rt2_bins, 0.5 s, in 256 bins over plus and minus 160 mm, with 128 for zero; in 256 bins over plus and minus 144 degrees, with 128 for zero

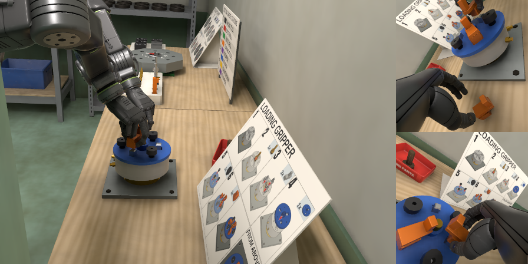R 473 -30 997, 2 1 -100, 88 -47 1, 21, tips 13 23 104, 20 57 105, 6 56 105, -9 35 47, -18 35 43. L 475 175 938, 0 0 -100, -71 70 0, 32, tips 12 -17 104, 20 -61 105, 5 -62 105, -8 -34 55, -18 -32 50. Base. Camera 538 -916 1447, 10 90 -43, 99 -7 7

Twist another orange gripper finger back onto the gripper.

0 128 128 127 128 128 128 236 128 128 128 128 128 128 128 128 128 128 128 128 128 128 128 128 128 128 128 128 128 152 128 128 128 128 128 128 128 128 128 128 128 128 128 128 128 128 128 128
